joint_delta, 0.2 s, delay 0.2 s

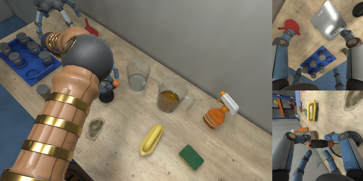R joints -22 98 -130 74 92 -110 26, 627 74 157, 26 -81 -53, 57 57 -59, 69, tips 0 -44 179, 45 0 179, 0 45 179, -44 0 179. L joints 65 85 -80 99 86 -100 124, 676 440 245, 0 0 -100, 0 -100 0, 195, tips 0 110 179, 110 0 179, 0 -110 179, -110 0 179. Torso joints 413. Camera 358 -271 823, 41 30 -86, 64 -77 4

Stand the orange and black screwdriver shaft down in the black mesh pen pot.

R458526517463528461480504t500498500i503500500m500503500r497500500 L500500500501500500500500
